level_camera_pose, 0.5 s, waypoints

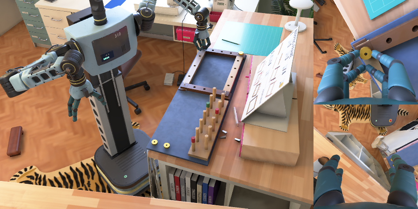R -349 832 887, 0 100 0, 79 0 62, 112, tips 19 -66 131, 19 66 131, -19 66 131, -19 -66 131. L 179 1079 1620, 0 100 0, 65 0 -76, 22, tips 19 19 130, 19 -19 131, -19 -7 127, -19 6 127. Base. Camera 2049, -6 69 73, 100 9 0
R413708472500600500579500562112t500500500i500500500m500500500r500500500 L545770655500600500565500424022t500500500i500500500m500500500r500500500 B500500500

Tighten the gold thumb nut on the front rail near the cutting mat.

L545770661500600500438500422007t500490497i499516494m500503499r500497499
